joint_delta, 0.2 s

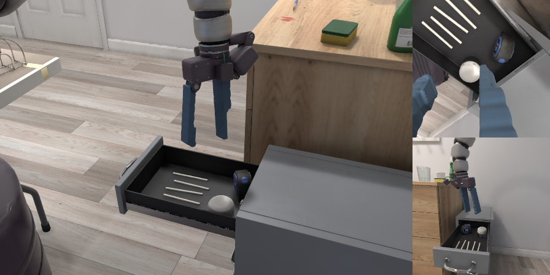R joints -32 22 -1 14 -8 21 120, 550 289 190, -3 -18 -98, 99 14 -5, 72. Torso joints 98. Camera 202 -450 720, 33 77 -55, 92 -40 -2

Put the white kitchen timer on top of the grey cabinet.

R508509504496490501576500
